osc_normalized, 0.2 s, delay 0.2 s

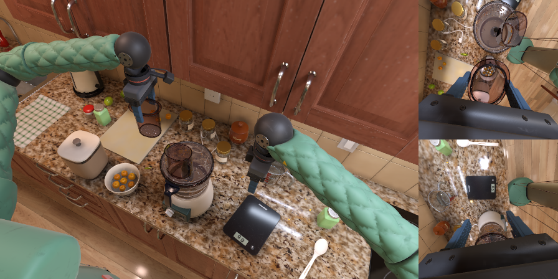R 565 -249 433, 0 0 -100, -100 1 0, 78. L 591 142 508, 0 0 -100, -99 -13 0, 74. Camera 150 -266 1092, 57 24 -79, 43 -90 3

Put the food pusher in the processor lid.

[0.002, -0.008, -0.003, 0.000, 0.000, 0.000, -0.42, -0.072, -0.288, 0.006, 0.004, 0.001, 0.001, -0.16]
